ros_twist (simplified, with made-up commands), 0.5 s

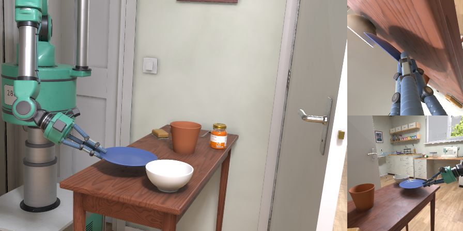R 397 562 795, -23 86 -46, 12 -44 -89, 10. Camera 1492 1160 1198, -93 -30 -20, -32 95 7

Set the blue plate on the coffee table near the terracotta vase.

twist: {linear: {x: -0.019, y: 0.007, z: -0.001}, angular: {x: 0.00, y: 0.00, z: 0.00}}
gripper: {position: 0.000}
